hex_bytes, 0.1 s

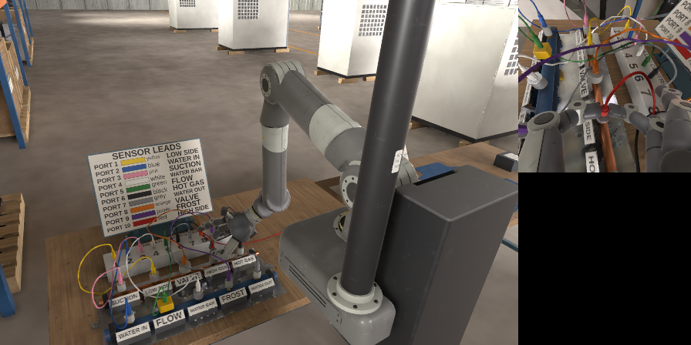R -135 799 988, -73 66 -15, -25 -6 97, 7, tips 0 -16 157, 30 95 176, 0 14 160, -30 95 176. Base. Camera 898, 1 45 89, 100 -3 0

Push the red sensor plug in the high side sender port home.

7DF7FF821800800800FFF800800800800800800800800800800800800800800800
